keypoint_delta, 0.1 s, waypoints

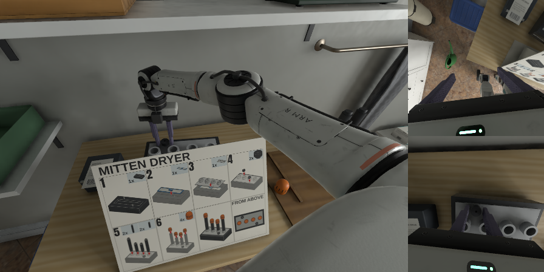R -155 475 495, 0 100 0, 100 0 5, 41. L -385 294 42, 0 100 0, 73 0 69, 128. Base. Head -32 42. Camera 570, 0 67 74, 100 0 0

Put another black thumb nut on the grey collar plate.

R500500500508500473492500527 L501499500501500499498500502 B500500500
